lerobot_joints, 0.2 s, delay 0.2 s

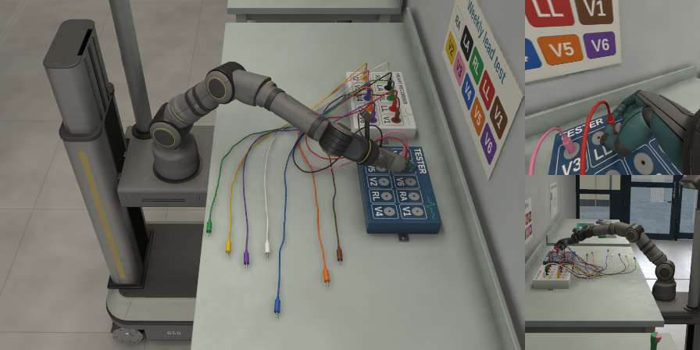R joints 16 36 -22 67 68 40 -5, 667 -201 935, 54 56 -63, 72 -69 0, 3, tips 14 28 90, 15 49 92, 6 38 53. Torso joints 358. Base. Camera 332 -1189 1917, -1 69 -72, 100 1 -1
{"j1.pos": 15.5, "j2.pos": 36.1, "j3.pos": -22.1, "j4.pos": 67.2, "j5.pos": 68.3, "j6.pos": 40.4, "j7.pos": -5.5, "grip.pos": 3, "thumb_x.pos": 14.4, "thumb_y.pos": 28.2, "thumb_z.pos": 90.2, "index_x.pos": 15.2, "index_y.pos": 49.0, "index_z.pos": 91.9, "middle_x.pos": 5.6, "middle_y.pos": 37.9, "middle_z.pos": 53.3, "t1.pos": 357.7, "forward.pos": 0.0, "left.pos": 0.0, "turn_left.pos": 0.0}

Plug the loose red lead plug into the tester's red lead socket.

{"j1.pos": 13.1, "j2.pos": 37.0, "j3.pos": -22.4, "j4.pos": 66.1, "j5.pos": 67.0, "j6.pos": 38.1, "j7.pos": -3.6, "grip.pos": 1, "thumb_x.pos": 14.8, "thumb_y.pos": 32.4, "thumb_z.pos": 88.4, "index_x.pos": 15.7, "index_y.pos": 44.9, "index_z.pos": 89.9, "middle_x.pos": 5.7, "middle_y.pos": 37.9, "middle_z.pos": 53.5, "t1.pos": 357.7, "forward.pos": -0.1, "left.pos": 0.0, "turn_left.pos": 0.0}
